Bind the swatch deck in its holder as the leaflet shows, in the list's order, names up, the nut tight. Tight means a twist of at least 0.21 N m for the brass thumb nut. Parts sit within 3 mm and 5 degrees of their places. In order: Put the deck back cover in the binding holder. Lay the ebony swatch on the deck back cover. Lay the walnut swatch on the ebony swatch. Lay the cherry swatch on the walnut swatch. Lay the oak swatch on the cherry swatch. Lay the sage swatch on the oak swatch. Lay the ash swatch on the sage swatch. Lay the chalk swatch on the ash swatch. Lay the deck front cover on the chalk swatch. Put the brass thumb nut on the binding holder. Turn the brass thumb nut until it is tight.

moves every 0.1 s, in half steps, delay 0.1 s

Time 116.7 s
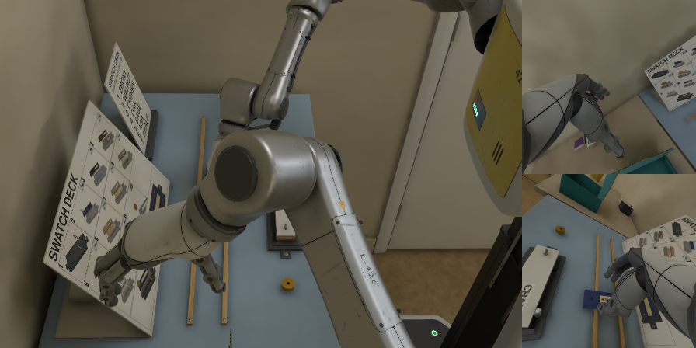C546 R487751468499600498472498404053t513516634i526585635m507585635r489544571e541653548 L478650346500600500600500503104t509510633i525388635m506387635r489387631e555643288

R458512501500456500500
R469520497500458498500
R481532497500466498500
R492526499500480500500
hold
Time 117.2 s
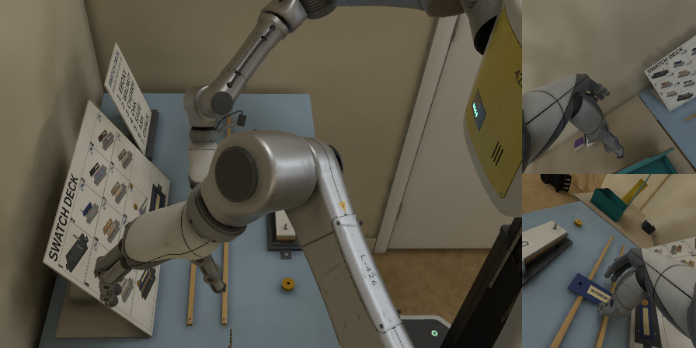C546 R479758468500600497504497400053t513516634i526585635m507585635r489544571e535660537 L478650346500600500600500503104t509510633i525388635m506387635r489387631e555644288

hold
R502498502502500500500
hold
hold
R502514500
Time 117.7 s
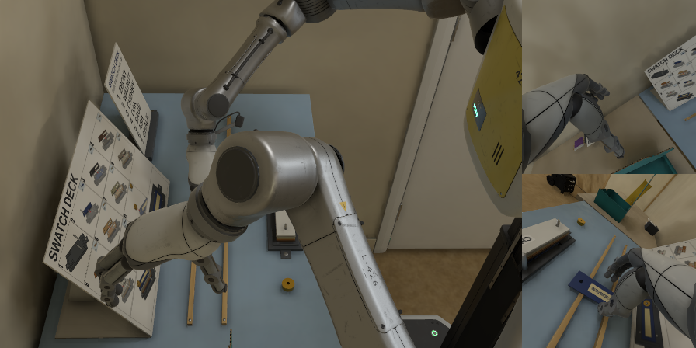C546 R479758468500600497504497400053t513516634i526585635m507585635r489544571e534660537 L478650346500600500600500503104t509510633i525388635m506387635r489387631e555644288

R502530500t500502500i500498500m500499500
R504534501t501505500i500495500m500495500
R502526502t501505500m500492500
R502514500t501505500i500495500m500496500e495508485
Rt501504500i500495500m500496500
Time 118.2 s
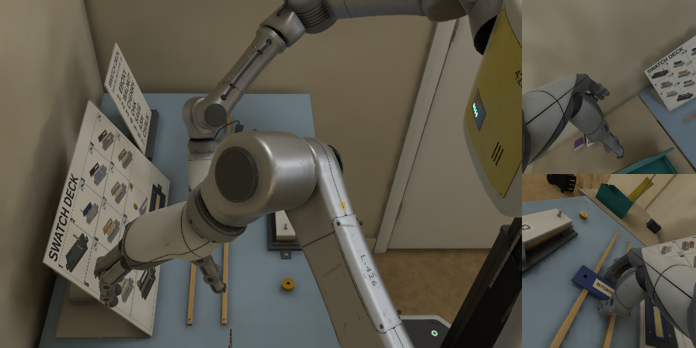C546 R479765468501600497504497400042t514521634i526580635m507579635r489544571e535665534 L478650346500600500600500503104t509510633i525388635m506387635r489387631e555644288

Rt501504500i500495500m500496500
Rt500500499i500499500m500500501
Rt500505499i499498500m500499500r500500499
Rt501510498i499497499m500498499r500500497
R502484502t501512498i499495499m500496498
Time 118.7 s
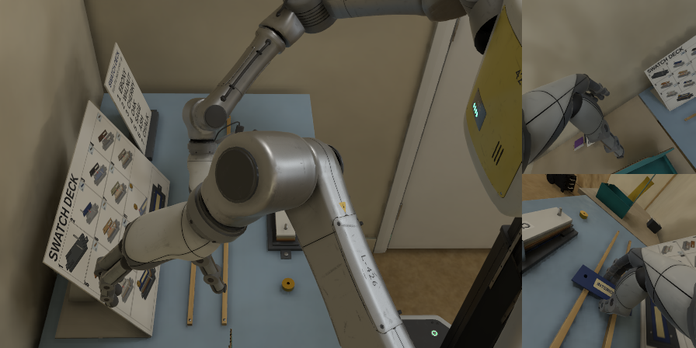C546 R479765468500600497504497400039t514523634i526578636m507578635r489544570e534665534 L478650346500600500600500503104t509510633i525388635m506387635r489387631e555644288

R502462502t500511498r500500497
R516442501t500511499i499493499m499494499r500500497
R543430501t500511499r500500497
R571434502t500511499r500500497e517440554
R598456503t500511498i500494499r500501497e523448553
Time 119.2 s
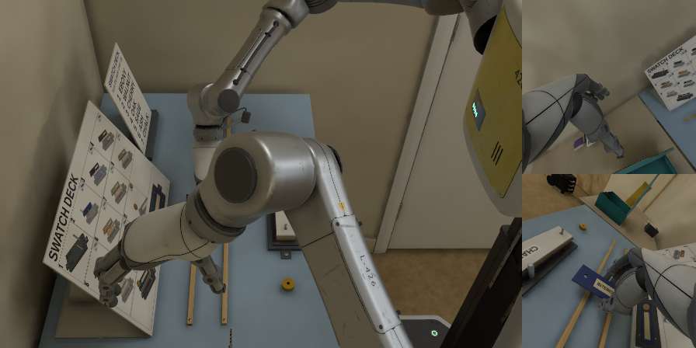C546 R487751468500600498504498400038t514523634i525577636m506577635r489544565e537653544 L478650346500600500600500503104t509510633i525388635m506387635r489387631e555643288

R602478503500508500500t500512498r500501497
R587490501500522500500t500512498r500501497
R566494497498536498500t500512498e553518546
R548496494498548498500t500512497r500501498e584572551
R534498496498556498500t500512497e601600544
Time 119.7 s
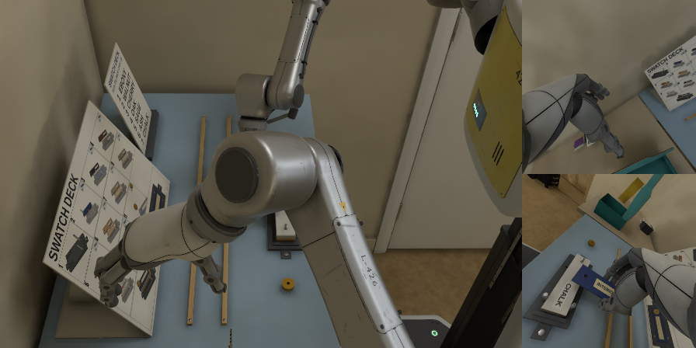C546 R507747467500600498480498402038t514523634i526577636m506577635r489545561e551653557 L478650346500600500600500503104t509510633i525388635m506387635r489387631e555644288

R528498499498560500500t500511498r500502499e602604529
R526500500498560502500t500511498
R524502498500560502500t500511498
R524502498500560502500t500512498
R524502500500560502500t499512498
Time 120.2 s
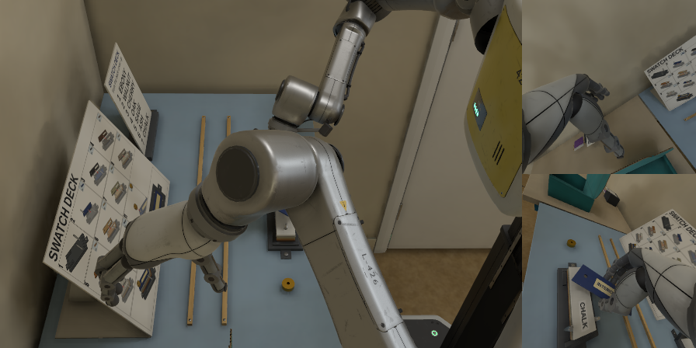C546 R513747466499600498433498426038t514523634i526577636m506577635r489547560e576678559 L478650346500600500600500503104t509510633i525388635m506387635r489387631e555644288

R526502500500558502500t499511498
R526504500502558502500t499511498
R526506498502560502500t499511498
R526508498502560502500t499511498
R522512498502556500500t499511498
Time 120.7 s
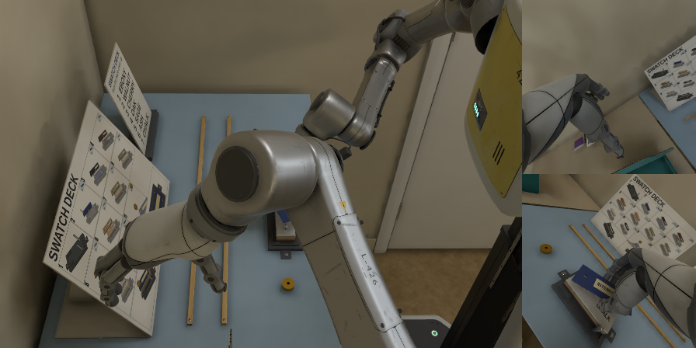C546 R519747465497600498404496471038t514523634i526577636m506577635r489547560e595700547 L478650346500600500600500503104t509510633i525388635m506387635r489387631e555644288

R518520499502552500500t499511498e539558434
R514520500502538500500t499511498
R509514503504518499500t499511498m501496499
Rt499511498
Rt499511498
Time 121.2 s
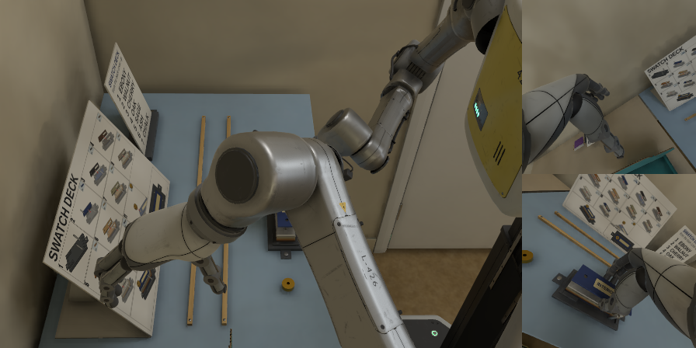C546 R522751465497600500400497498038t514523634i526577636m507577636r489547560e601708537 L478650346500600500600500503104t509510633i525388635m506387635r489387631e555644288

Rt499511498
Rt499511498
R502498500t499511498
Rt499511498
Rt499511498
R502502502t499511498
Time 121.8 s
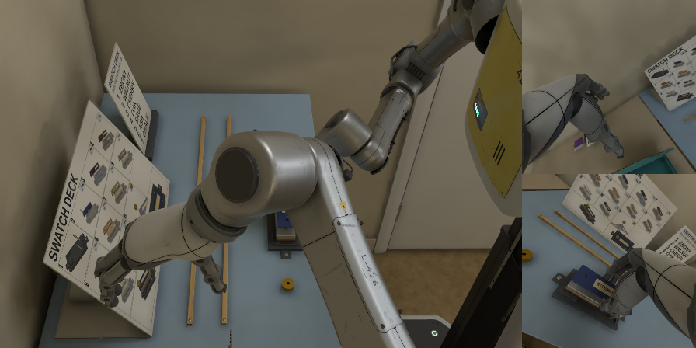C546 R522751465497600500400497497038t514523634i526577636m508577636r489547560e601709537 L478650346500600500600500503104t509510633i525388635m506387635r489387631e555644288

R502508500498500500500t499511498
R502512500t499511498
R502510502t499511498
R502506502t499511498
Rt499511498
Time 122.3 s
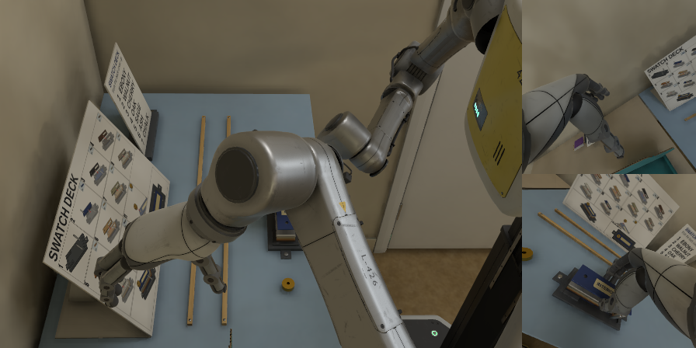C546 R522753465497600499400497497038t514523634i526577636m508577636r489547560e602709537 L478650346500600500600500503104t509510633i525388635m506387635r489387631e555644288

R500502502500502500500t499511498
R500502502500504500500t499511498
R502502500t499511498
R502502498500500500500t499511498
R504504499500498500500t499511498
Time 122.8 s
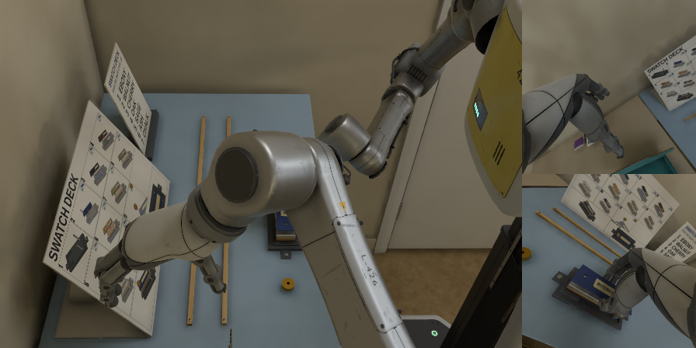C546 R522754464497600499400497499038t514523634i526577636m508577636r489547560e602710536 L478650346500600500600500503104t509510633i525388635m506387635r489387631e555644288

R504506501t499511498
R503506504t499511498
R500506502t499511498
R500506502t499511498
R502508502t499511498
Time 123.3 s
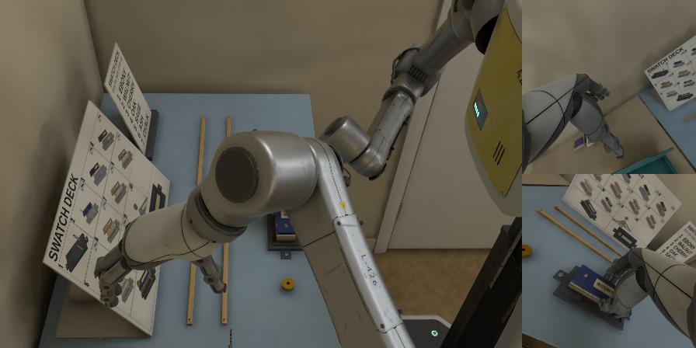C546 R522756464497600499400497498038t514523634i526577636m508577636r489547560e602710536 L478650346500600500600500503104t509510633i525388635m506387635r489387631e555644288

Rt499511498
R502502500t499511498
Rt499511498
Rt499511498
Rt499511498
Rt499511498
Rt499506499i500497499m500498499
R502498502t500501500i500499500m500499500
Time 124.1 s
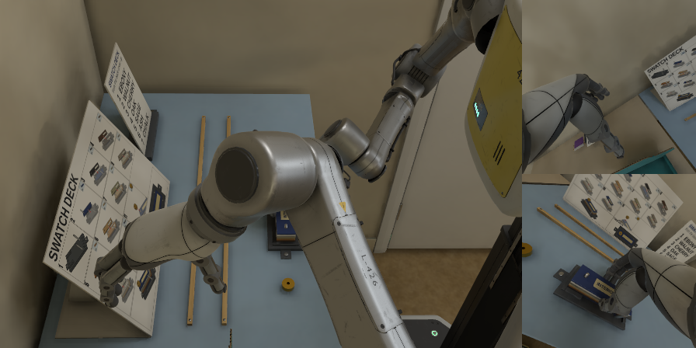C546 R522757464497600499400497498038t514523634i526577636m508577636r489547560e603710536 L478650346500600500600500503104t509510633i525388635m506387635r489387631e555644288

Rt500499500i500501500m500501500
hold
Rt500499500i500501500m500501500
Rt500499500i500502500m500502500
Rt499495500i500505500m500505500
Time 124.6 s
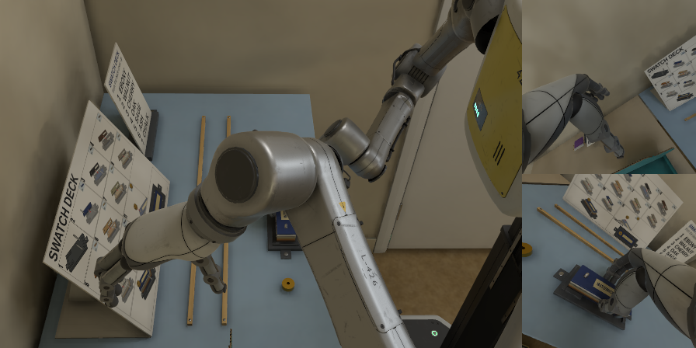C546 R522757464497600499400497498042t514521634i526579636m508579636r489547560e603710536 L478650346500600500600500503104t509510633i525388635m506387635r489387631e555644288

Rt499494500i500507500m500507500r500498505
Rt499496500m499505500
Rr500499506
R502488500t501506500i499495500m499495500r500498507
R502464498500498500500t501505499i499497499m500498499
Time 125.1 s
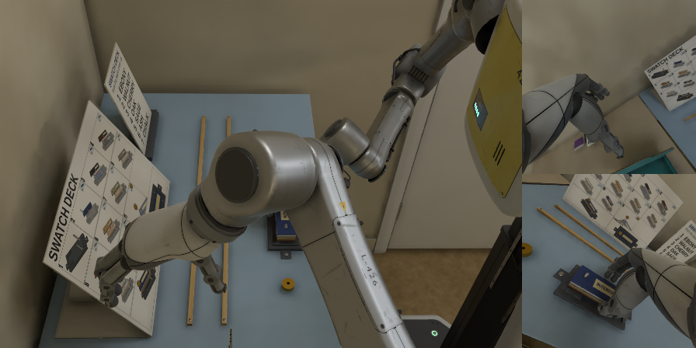C546 R522756464497600499400497498051t513517634i526585636m507585636r489545567e603710536 L478650346500600500600500503104t509510633i525388635m506387635r489387631e555644288

R503448481500496500500t500502500i500499500r500499504e473500495
R505454446500492500500t500502500i500498500m500498500e458512469
R508470415502490498500t500502500i500498500m500498500e453526441
R509490399502490498500t500499500i500499500m500500501e455532425
R508504395500490498500t500501500i500499500m500498500
